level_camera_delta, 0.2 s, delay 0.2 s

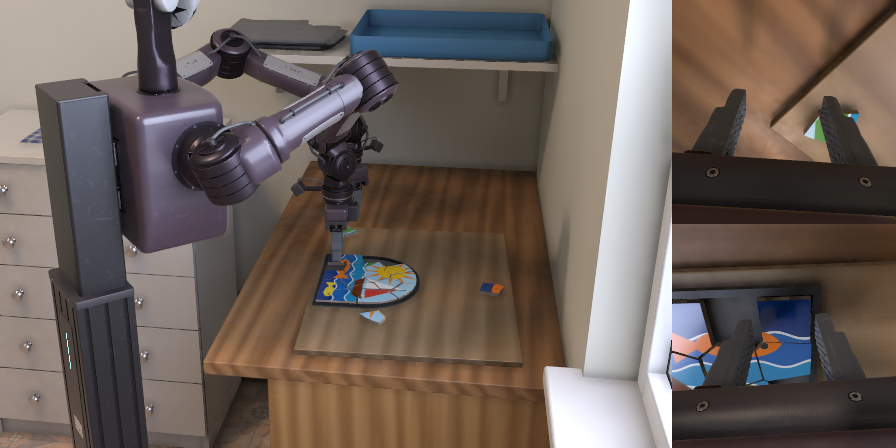R 2 840 1808, 0 100 0, 6 0 100, 46. L 28 830 2030, 0 100 0, 52 0 -85, 56. Base. Camera 883, 0 39 92, 100 0 0

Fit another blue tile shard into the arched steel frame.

R522483419500533500506 L493498462 B500500500
